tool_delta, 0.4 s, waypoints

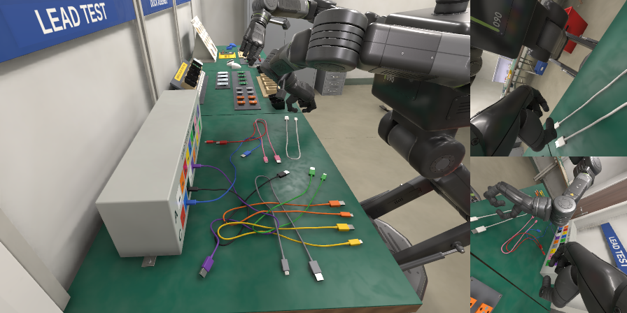R 45 231 937, -40 91 -2, 4 0 -100, 10, tips 18 29 106, 17 65 108, 6 44 74, -10 40 66, -21 39 60. L 230 378 838, 4 92 40, -100 0 9, 5, tips 17 -32 106, 18 -61 107, 6 -44 74, -10 -40 66, -21 -39 60. Base. Camera 431, -1 56 83, 100 2 0

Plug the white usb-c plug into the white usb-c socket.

R500501500500500500499t500500500i500500499m500500500r500500500l500500500 L501501499500500500499t501501499i500500500m500500501r500500500l500500499 B501465500
